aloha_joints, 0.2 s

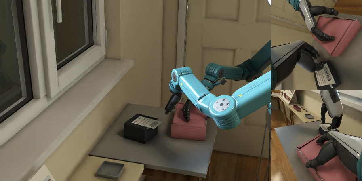R joints 39 23 -53 109 36 -66 40, 439 12 90, -20 34 -92, 89 45 -3, 81, tips 15 -1 125, 21 95 126, 4 94 126. L joints 63 28 -59 93 61 -64 -47, 563 77 135, 41 12 -90, -1 99 12, 28, tips 15 -26 124, 21 -69 125, 4 -69 125. Torso joints 267. Base. Camera 255 1615 890, 26 -88 -39, -96 -28 0
[1.093, 0.493, -1.033, 1.617, 1.063, -1.118, -0.819, 0.29, 0.015, -0.026, 0.124, 0.021, -0.069, 0.125, 0.004, -0.069, 0.125, 0.688, 0.404, -0.924, 1.904, 0.636, -1.148, 0.707, 0.84, 0.015, -0.001, 0.125, 0.021, 0.095, 0.126, 0.004, 0.094, 0.126, 0.267, 0.000, 0.000, 0.000]

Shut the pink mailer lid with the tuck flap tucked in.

[1.099, 0.566, -1.106, 1.733, 0.909, -1.099, -0.930, 0.25, 0.015, -0.029, 0.123, 0.021, -0.065, 0.124, 0.004, -0.067, 0.124, 0.691, 0.402, -0.925, 1.897, 0.649, -1.158, 0.707, 0.82, 0.015, -0.001, 0.125, 0.021, 0.096, 0.126, 0.004, 0.090, 0.126, 0.267, 0.000, 0.000, 0.000]
